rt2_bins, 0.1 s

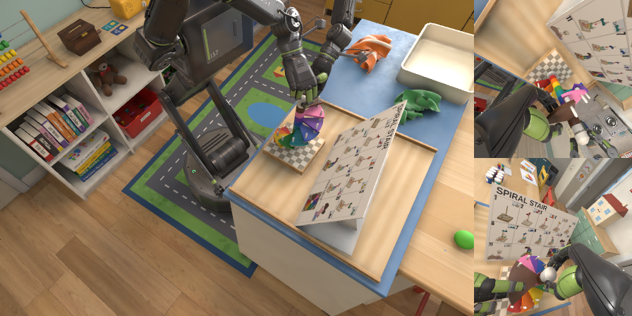R 418 32 1040, 1 1 -100, 95 -32 0, 24, tips 14 27 124, 24 66 125, 7 66 125, -10 42 56, -22 42 51. L 392 90 986, 14 -99 0, 0 0 100, 29, tips 15 -25 125, 24 -69 126, 6 -69 125, -10 -40 66, -21 -39 60. Base. Camera 786 -518 1713, -43 33 -84, 67 74 -6

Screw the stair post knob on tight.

0 128 128 128 128 129 87 231 128 128 128 128 128 128 128 128 128 128 128 128 128 128 128 128 128 128 128 128 128 178 128 128 128 128 128 128 128 128 128 128 128 128 128 128 128 128 128 128
